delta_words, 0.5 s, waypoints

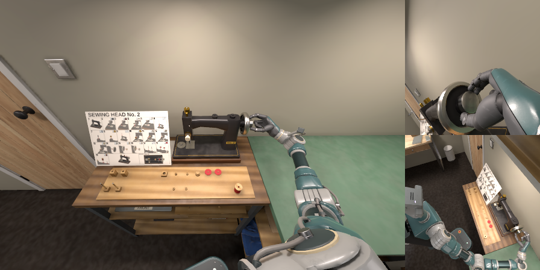R 252 438 542, -100 0 -1, -1 -37 93, 45, tips 15 17 125, 24 77 125, 6 77 125, -10 40 66, -21 39 60. Base. Head -21 44. Camera 654, 0 69 72, 100 0 0

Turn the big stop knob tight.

R right 0 tipaway 10 close 20t500516497i499491499m500491498r500500497l500500497 B500500500
